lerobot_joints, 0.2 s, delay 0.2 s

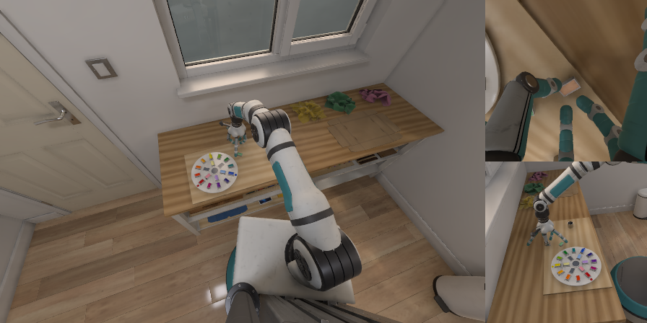R joints -24 69 57 0 54 94, 692 287 48, -1 0 -100, 34 -94 0, 29, tips 0 -23 147, 112 -36 129, 13 18 147, -13 18 147, -112 -37 129. Torso joints 693. Camera 14 195 886, 54 5 -84, 9 -100 0
{"j1.pos": -24.3, "j2.pos": 69.1, "j3.pos": 57.1, "j4.pos": 0.2, "j5.pos": 53.9, "j6.pos": 94.3, "grip.pos": 18, "thumb_x.pos": 0.0, "thumb_y.pos": -22.9, "thumb_z.pos": 146.7, "index_x.pos": 112.1, "index_y.pos": -36.5, "index_z.pos": 129.3, "middle_x.pos": 13.4, "middle_y.pos": 17.9, "middle_z.pos": 146.6, "ring_x.pos": -13.1, "ring_y.pos": 18.3, "ring_z.pos": 146.6, "little_x.pos": -112.2, "little_y.pos": -36.7, "little_z.pos": 129.2, "t1.pos": 693.4}

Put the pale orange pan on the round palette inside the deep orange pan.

{"j1.pos": -24.0, "j2.pos": 70.3, "j3.pos": 55.3, "j4.pos": 0.0, "j5.pos": 54.1, "j6.pos": 94.1, "grip.pos": 19, "thumb_x.pos": 0.0, "thumb_y.pos": -22.6, "thumb_z.pos": 147.0, "index_x.pos": 112.0, "index_y.pos": -36.3, "index_z.pos": 129.2, "middle_x.pos": 13.8, "middle_y.pos": 18.7, "middle_z.pos": 146.7, "ring_x.pos": -13.0, "ring_y.pos": 18.0, "ring_z.pos": 146.3, "little_x.pos": -111.9, "little_y.pos": -36.3, "little_z.pos": 129.5, "t1.pos": 693.4}
